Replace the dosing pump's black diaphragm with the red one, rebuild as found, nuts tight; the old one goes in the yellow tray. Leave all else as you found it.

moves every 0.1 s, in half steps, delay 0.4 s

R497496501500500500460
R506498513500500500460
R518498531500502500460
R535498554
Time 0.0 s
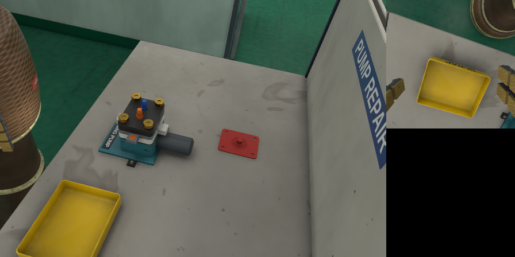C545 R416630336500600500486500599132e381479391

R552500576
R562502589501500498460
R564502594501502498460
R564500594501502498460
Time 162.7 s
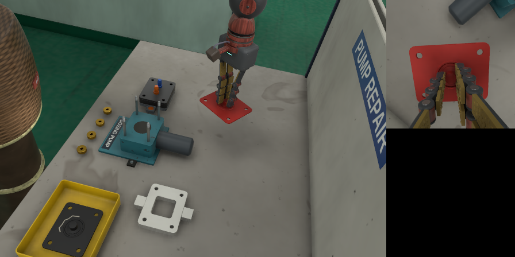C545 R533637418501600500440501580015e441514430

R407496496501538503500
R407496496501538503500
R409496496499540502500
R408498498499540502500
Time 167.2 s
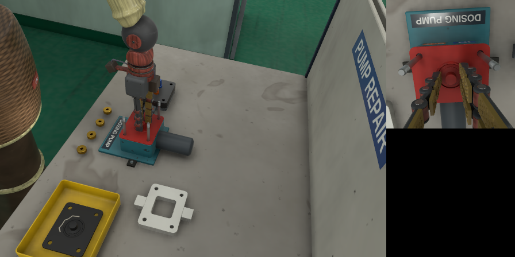C545 R477661414500600500524500597028e424502426

R497426501
R497428501
R502442490500500500540
R510458469500500500540
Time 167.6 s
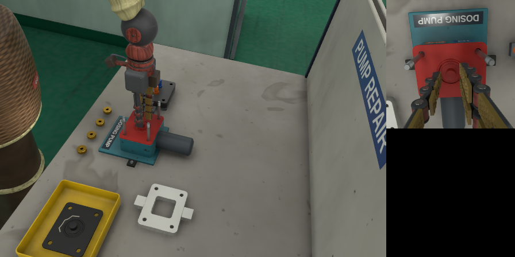C545 R477656414500600500524500597028e421498427

R517476445501500503540
R524490423500500500540
R528496408500500500540
R528498401500498500540
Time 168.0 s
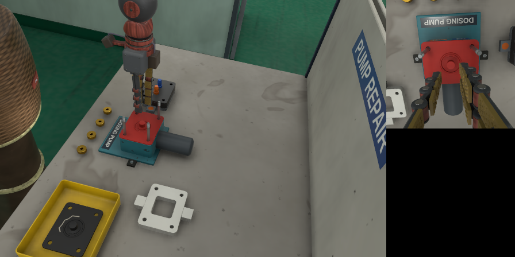C545 R477642414501600500524500597028e414489428

R531496398498498499540
R529498398498500499540
R531504400498500499540
R530514402498498499540
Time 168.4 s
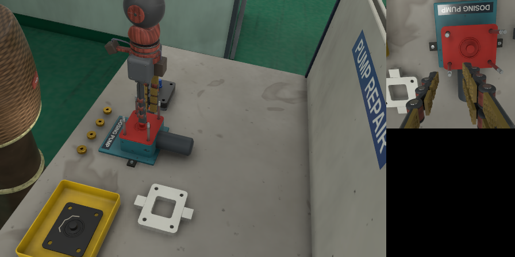C545 R483639396500600501524499597046e417493418

R527530410498498499540
R524548421498500499540
R518566438498500499537
R513584456
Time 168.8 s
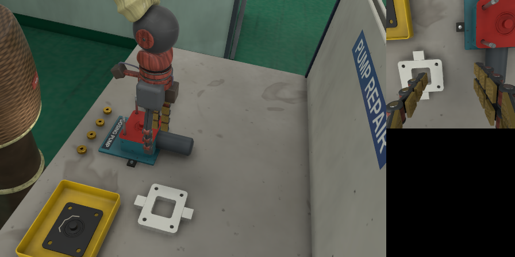C545 R490640375500600501524499597081e421501406

R507594472
R503598488
R499584497
R497562503
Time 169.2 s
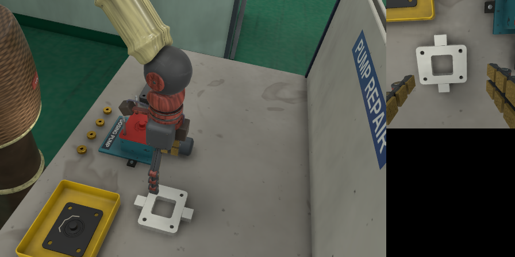C545 R496652359499600501523499597116e428515397

R499534504
R499510504499498497500
hold
hold
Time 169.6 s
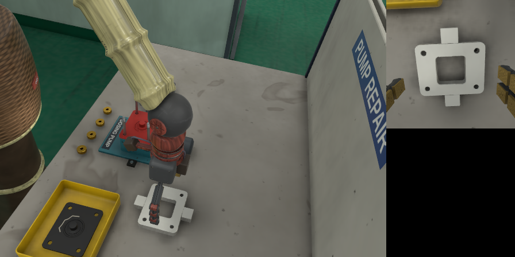C545 R497671355499600501523500597132e432529393

hold
hold
hold
R501498503
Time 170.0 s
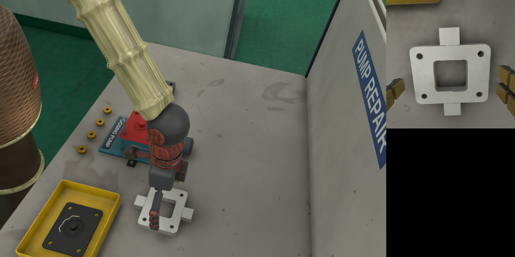C545 R497674355500600500522500598132e433530393

hold
hold
hold
R497512501
R497526501
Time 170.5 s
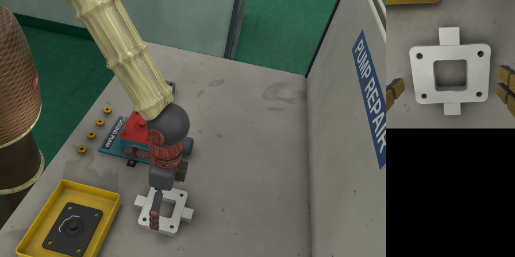C545 R497675355500600500522500598132e433530393

R497528501
R499518502
R497512501
R497512503
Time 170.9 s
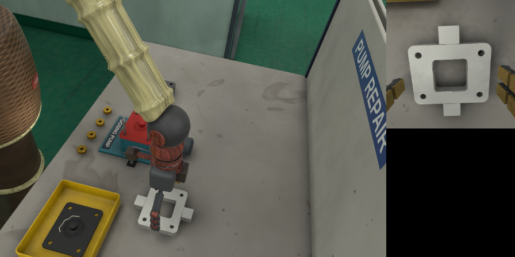C545 R497677355500600500522500598132e433531393

hold
hold
hold
R497496501500500500478
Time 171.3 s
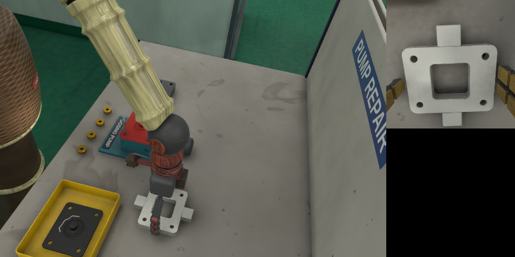C545 R497682355500600500522500598132e434535392

hold
hold
hold
hold
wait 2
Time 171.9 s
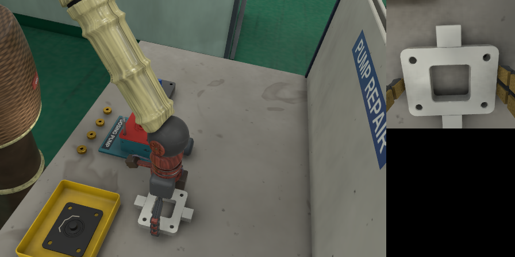C545 R497682355500600500522500598132e435536392

hold
hold
hold
hold
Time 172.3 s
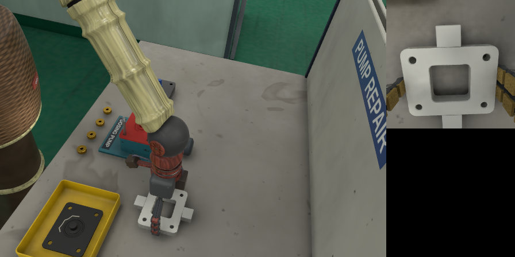C545 R497682355500600500522500598124e435536392

hold
R497478503
R497454503
R500420500
